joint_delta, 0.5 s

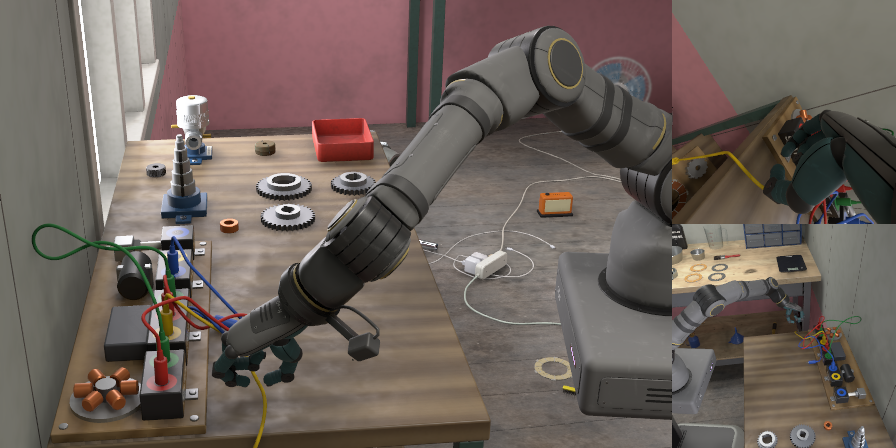R joints -21 48 37 73 106 -59 -118, 533 324 58, 7 -29 -95, 98 21 1, 5, tips 15 27 90, 15 52 92, 5 37 62. Torso joints 504. Camera 371 1163 645, 9 -90 -43, -100 -9 0

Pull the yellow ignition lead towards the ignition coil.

R505504502500507503510501t500500500i500500500m500500501
